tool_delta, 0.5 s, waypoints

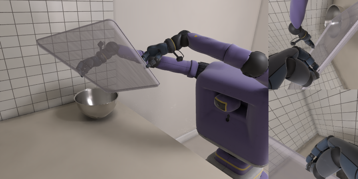R -252 287 910, -24 54 -80, -91 16 38, 0, tips 18 29 104, 26 41 105, 7 41 105. L 53 228 837, -51 56 -65, 82 8 -57, 0, tips 17 -35 105, 26 -47 106, 7 -47 106. Camera 597, 0 38 93, 100 1 0

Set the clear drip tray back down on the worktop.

R490477530507485491500t503528487i500476481m500485490 L523519499492511486501t504471484i500526480m500514492
